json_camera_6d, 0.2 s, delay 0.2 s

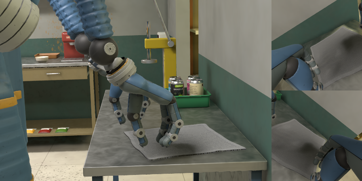R 52 145 1301, 4 98 18, 96 -9 26, 30, tips 26 46 198, 37 102 199, 7 103 199, -22 104 194. L -23 97 1568, 3 98 19, -96 8 -27, 30, tips 26 -47 198, 37 -103 199, 7 -103 200, -22 -104 194. Camera 1313, -3 -98 -19
{"right": {"position": [0.052, 0.145, 1.301], "rotation": [-0.273, -0.162, 0.948, 0.961, -0.088, 0.261], "gripper": 0.030, "thumb": [0.026, 0.046, 0.198], "index": [0.037, 0.102, 0.199], "middle": [0.007, 0.103, 0.199], "ring": [-0.022, 0.104, 0.194]}, "left": {"position": [-0.023, 0.097, 1.568], "rotation": [0.278, 0.174, -0.945, -0.960, 0.083, -0.267], "gripper": 0.030, "thumb": [0.026, -0.047, 0.198], "index": [0.037, -0.103, 0.199], "middle": [0.007, -0.103, 0.200], "ring": [-0.022, -0.104, 0.194]}}

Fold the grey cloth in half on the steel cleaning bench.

{"right": {"position": [0.049, 0.150, 1.303], "rotation": [-0.248, -0.170, 0.954, 0.968, -0.078, 0.238], "gripper": 0.030, "thumb": [0.026, 0.046, 0.197], "index": [0.037, 0.102, 0.200], "middle": [0.007, 0.103, 0.199], "ring": [-0.022, 0.104, 0.194]}, "left": {"position": [-0.022, 0.103, 1.566], "rotation": [0.248, 0.174, -0.953, -0.968, 0.077, -0.238], "gripper": 0.030, "thumb": [0.026, -0.047, 0.198], "index": [0.037, -0.103, 0.199], "middle": [0.007, -0.103, 0.200], "ring": [-0.022, -0.104, 0.194]}}
